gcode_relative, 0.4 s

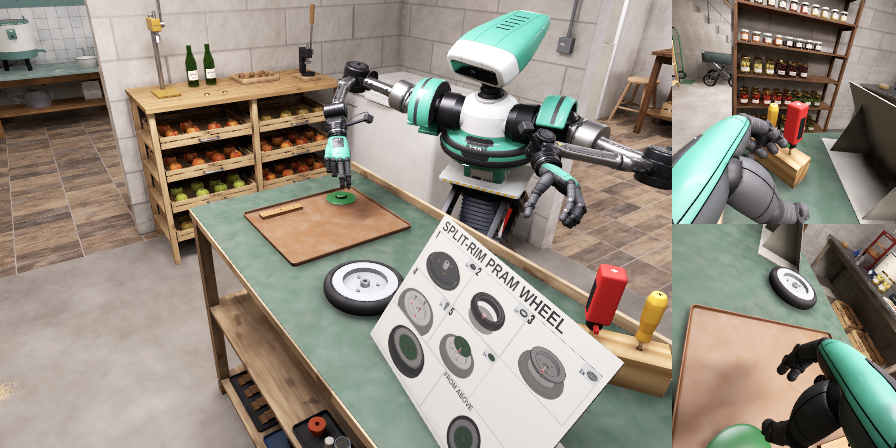R 446 -295 921, 0 10 -99, 82 57 6, 54, tips 15 13 124, 24 81 125, 6 82 125, -10 41 66, -21 39 59. L 575 312 1043, 77 -6 -63, -28 -92 -26, 68, tips 15 -5 125, 21 -88 126, 4 -88 125, -13 -89 122, -27 -87 110. Base. Camera 1588 462 1523, -72 -50 -48, -57 82 0

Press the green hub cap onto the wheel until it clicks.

T1 G91 G1 X-50.0 Y-38.4 Z-12.3 A-5.3 B-0.6 C4.7 S54.3
T2 G91 G1 X0.0 Y0.0 Z0.0 A0.0 B0.0 C0.0 S67.6
